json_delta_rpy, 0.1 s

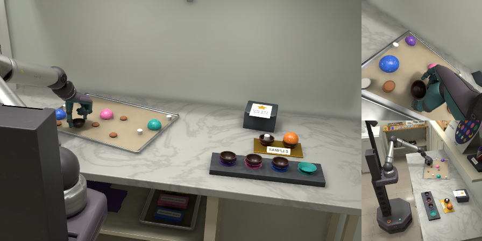R 590 153 33, 0 0 -100, 94 -34 0, 42, tips 15 8 125, 15 86 126, 7 44 74, -10 40 66, -21 39 60. Base. Camera -783 -416 763, 89 12 -45, 15 -99 4

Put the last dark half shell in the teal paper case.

{"arm": {"grip": 0.40, "thumb": {"thumb_x": 0.2, "thumb_y": 3.0, "thumb_z": 0.0}, "index": {"index_x": 0.0, "index_y": -2.9, "index_z": 0.0}}}
